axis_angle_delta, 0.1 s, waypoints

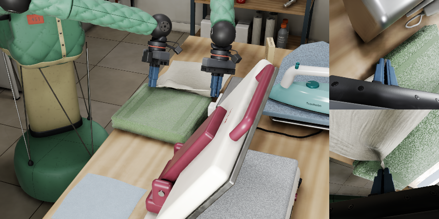R 698 263 74, 34 -31 -89, 94 21 28, 3. L 854 436 72, 32 -29 -90, -10 -96 27, 3. Camera 2087 -275 957, -77 32 -56, 40 92 -2

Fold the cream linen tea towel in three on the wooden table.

right position: 0.0 -0.1 0.0; rotation: 0.66 0.74 -0.12 0.4; gripper: 0.0
left position: 0.3 0.0 0.1; rotation: 0.81 0.02 0.59 0.4; gripper: 0.0
